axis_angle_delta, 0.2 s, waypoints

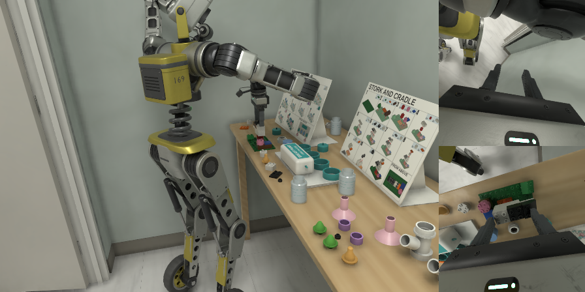R 350 -85 114, 3 4 -100, 60 80 5, 76. L 156 204 352, -49 38 -78, 9 92 39, 46. Base. Camera -743 -1012 552, 62 69 -36, 72 -69 -9

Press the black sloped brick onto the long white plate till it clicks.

right position: -0.2 -0.1 -1.3; rotation: -0.70 0.69 -0.16 1.1
left position: 0.0 0.1 0.0; rotation: -0.23 0.27 -0.93 0.3
base: 0.0 0.0 0.0
